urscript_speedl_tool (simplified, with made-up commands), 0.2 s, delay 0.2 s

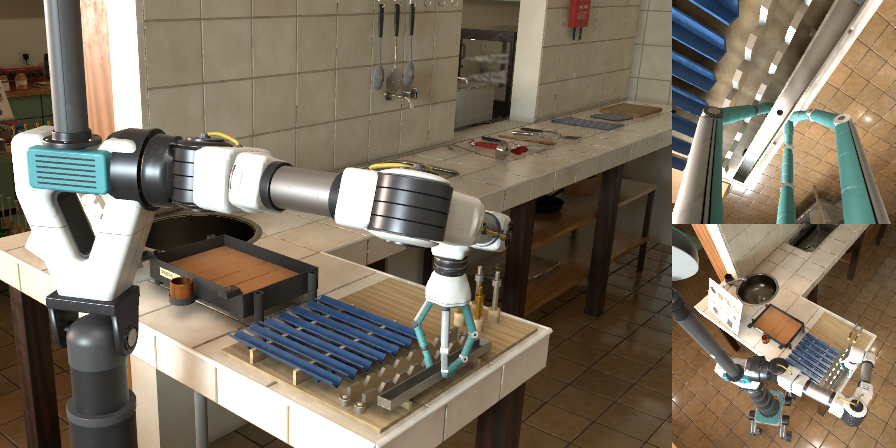R 218 709 1300, 0 100 0, 74 0 -67, 21, tips 0 -25 199, 4 12 195, -5 12 195. Base. Camera 743, 1 31 95, 100 -2 0

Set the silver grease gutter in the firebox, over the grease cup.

speedl(in_tool([0.002, 0.001, -0.103, 0.00, -0.01, 0.09]), a=5)
rq_move(247)
set_thumb([0.000, 0.000, 0.000])
set_index([0.000, 0.000, 0.000])
set_middle([0.000, 0.000, 0.000])
set_base([0.000, 0.000, 0.00])
